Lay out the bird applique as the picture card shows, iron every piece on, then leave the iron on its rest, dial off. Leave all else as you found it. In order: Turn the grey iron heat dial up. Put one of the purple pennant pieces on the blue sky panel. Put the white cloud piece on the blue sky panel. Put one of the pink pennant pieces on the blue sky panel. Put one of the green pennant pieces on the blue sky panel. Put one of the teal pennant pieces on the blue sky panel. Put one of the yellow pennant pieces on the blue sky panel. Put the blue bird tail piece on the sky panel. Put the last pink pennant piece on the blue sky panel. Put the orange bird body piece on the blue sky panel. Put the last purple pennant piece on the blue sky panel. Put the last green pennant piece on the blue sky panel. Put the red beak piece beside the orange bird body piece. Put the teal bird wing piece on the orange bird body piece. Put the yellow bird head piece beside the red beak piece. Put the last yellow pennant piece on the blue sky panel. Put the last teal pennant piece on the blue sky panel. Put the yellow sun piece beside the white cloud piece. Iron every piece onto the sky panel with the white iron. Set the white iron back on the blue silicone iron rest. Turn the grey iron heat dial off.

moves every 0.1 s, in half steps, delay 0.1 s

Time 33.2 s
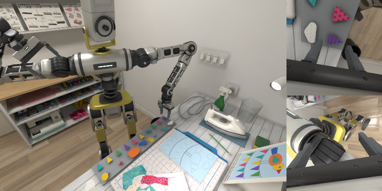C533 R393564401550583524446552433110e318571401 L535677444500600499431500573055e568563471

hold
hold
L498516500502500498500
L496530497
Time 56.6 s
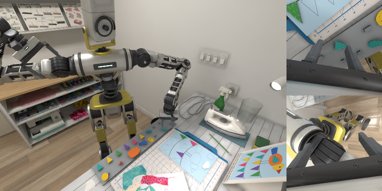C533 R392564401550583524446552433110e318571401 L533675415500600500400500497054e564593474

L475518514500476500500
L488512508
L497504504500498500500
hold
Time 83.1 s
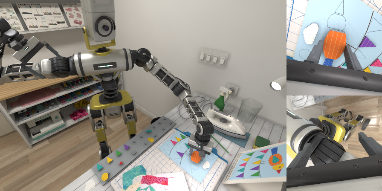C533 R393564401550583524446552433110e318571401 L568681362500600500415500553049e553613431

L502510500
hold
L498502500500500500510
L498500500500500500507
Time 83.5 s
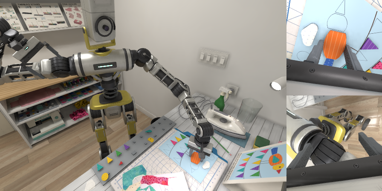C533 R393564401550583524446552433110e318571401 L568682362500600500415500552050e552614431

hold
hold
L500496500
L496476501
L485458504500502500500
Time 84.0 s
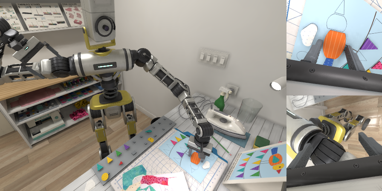C533 R393564401550583524446552433110e318571401 L568682362500600500415500552056e552614431

L445464511500504500497
L404480518500508500500
L384492525502510500500
L380498526502508502500
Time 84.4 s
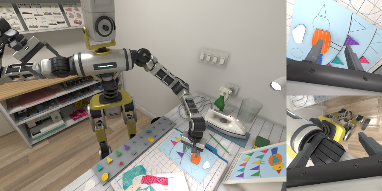C533 R393564401550583524446552433110e318571401 L556675364500600500417500555053e554614436

L378502524500508502500
L378502524500510500500
L378502524502510500500
L378502524502510502500
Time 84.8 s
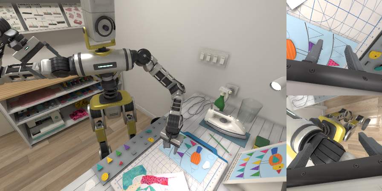C533 R393564401550583524446552433110e318571401 L529675370501600500421501561053e550619439

L378500524500510502500
L380500525500508500500
L380500526502508500500
L380500525502510500500
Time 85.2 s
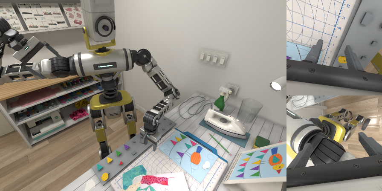C533 R393564401550583524446552433110e318571401 L499675376500600500426500567053e538629434

L380500525500510500500
L387502524500508500500
L414510516500506502500
L448518509500504502500
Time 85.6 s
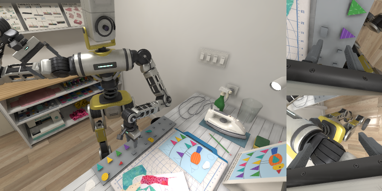C533 R392564401550583524446552433110e318571401 L474675381500600500430500572053e525635429

L477514506
L491506503
hold
hold
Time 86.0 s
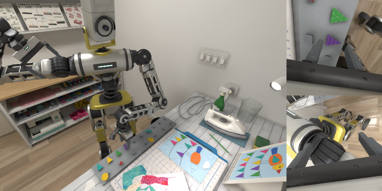C533 R393564401550583524446551433110e318571401 L469678382500600500431500573053e522635429

L502512498500502500500
L504526499
L504528501
L502522500
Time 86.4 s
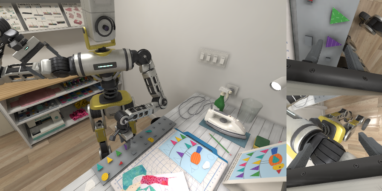C533 R393564401550583524446552433110e318571401 L469681382500600500432500573053e523636430

L500514500
hold
hold
L500500500500500500483
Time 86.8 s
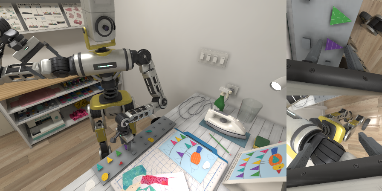C533 R393564401550583524446552433110e318571401 L469684382500600500432500573053e523636430

hold
hold
L498500498500500500494
L498496498
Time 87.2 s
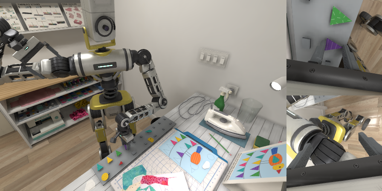C533 R393564401550583524446552433110e318571401 L469684382500600500432500573039e523636430

L500480500
L508462499
L539458494500496500500
L573466490500492500500
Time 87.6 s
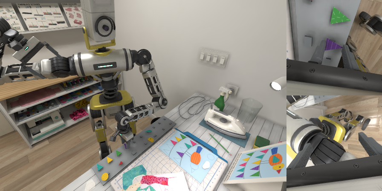C533 R392564401550583524446552433110e318571401 L471678382500600500432500573039e525634430

L595482488500490500500
L606494485500488500500
L608500484500488500500
L610502484500488498500
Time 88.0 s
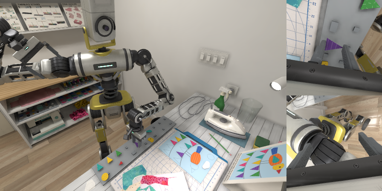C533 R393564401550583524446552433110e318571401 L489675379500600500426500568039e536630434

L610500484500488498500
L608500484500488500500
L606502483500488500500
L600506486500488500500
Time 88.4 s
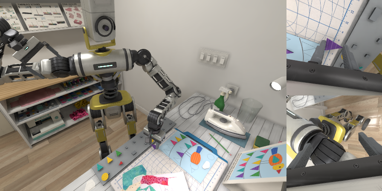C533 R393564401550583524446552433110e318571401 L514675376500600500421500561039e546623440

L570516492
L537524494
L515518496500498498500
hold
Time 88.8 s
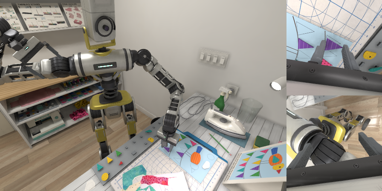C533 R393564401550583524446552433110e318571401 L530678373499600500417499556039e551620442

hold
hold
L498510502498500500500
L496520501498498502500
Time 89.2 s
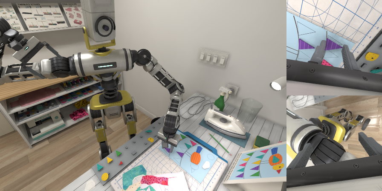C533 R393564401550583524446552433110e318571401 L530679373500600500417500556039e550620442

L496518501
L500510500
hold
L500502500500500500510
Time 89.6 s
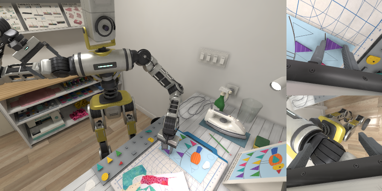C533 R393564401550583524446552433110e318571401 L530682373499600500416500555039e549621443

L500502500500500500507
L500496500
L496476499
L486460500500502498508
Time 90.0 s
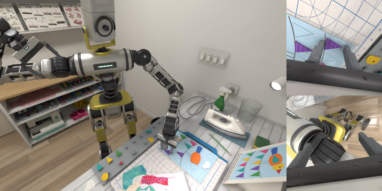C533 R393564401550583524446552433110e318571401 L529681373499600500417500555046e549621443

L445464499500506500500
L405478498500510500500
L385490497500510500500
L381498496500510500500
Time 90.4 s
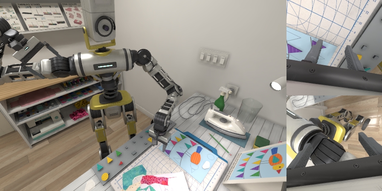C533 R392564401550583524446552433110e318571401 L511675373500600499420500560054e545624437

L379500498500512500500
L379500498500512500500
L379500498500512500500
L381500498500512500500
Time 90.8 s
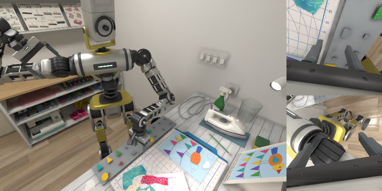C533 R393564401550583524446551433110e318571401 L488675372500600499425500566054e534630430

L383500499500512500500
L387502497500512502500
L415510498500508502500
L447518499500504500500
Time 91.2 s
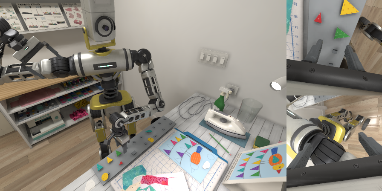C533 R392564401550583524446551433110e318571401 L462675372500600499431500573054e517634420

L476514500
hold
hold
hold
L502514500
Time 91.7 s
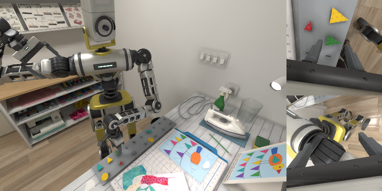C533 R393564401550583524446552433110e318571401 L458677372500600499432501573054e512634418

L502528500502500502500
L502528500
L502522498
L500514500
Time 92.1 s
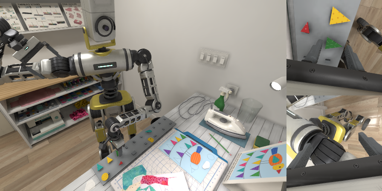C533 R393564401550583524446552433110e318571401 L458682372499600500432499573054e512635420

L500506500500500500481
hold
hold
hold
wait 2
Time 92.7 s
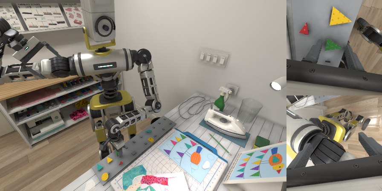C533 R393564401550583524446552433110e318571401 L458684372499600500432499573054e512635420

hold
hold
L500496500500500500495
L502476500
L511458498500498500500
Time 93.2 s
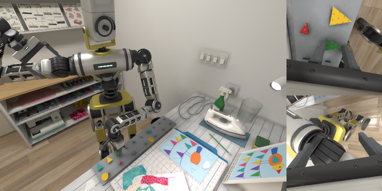C533 R393564401550583524446552433110e318571401 L458683372499600500432499573039e512635420

L550460492500494500500
L591470487500492500500
L612484484500490500500
L618496483500490498500
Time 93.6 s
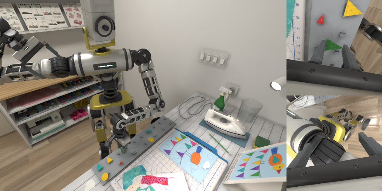C533 R393564401550583524446552433110e318571401 L472675370499600500429499570039e524632422

L620502484500490498500
L622500484500488500500
L623500482500488500500
L621500482500488500500
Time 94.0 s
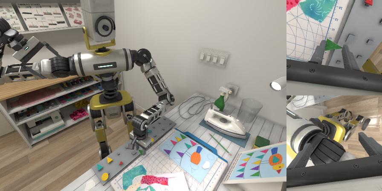C533 R393564401550583524446552433110e318571401 L499675366499600500423499563039e538627428

L621500482500490500500
L623500482500490500500
L620502484500488500500
L612504484500488498500
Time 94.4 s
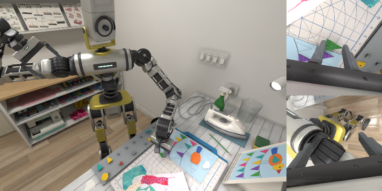C533 R392564401550583524446552433110e318571401 L523675362499600500418499558039e545622431

L583516488498492498500
L548526494
L520520499
hold
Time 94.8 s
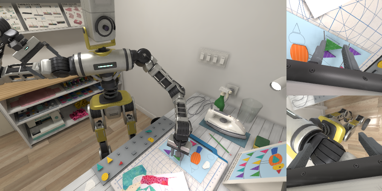C533 R393564401550583524446552433110e318571401 L542678360499600500415499553039e549619432

hold
hold
L498510500502498500500
L496520499
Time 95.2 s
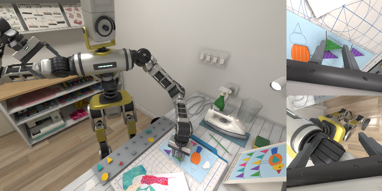C533 R393564401550583524446552433110e318571401 L542679360500600500415500553039e548619432

L496516499500498500500
L500510500
L500506500
L500502500500500500510
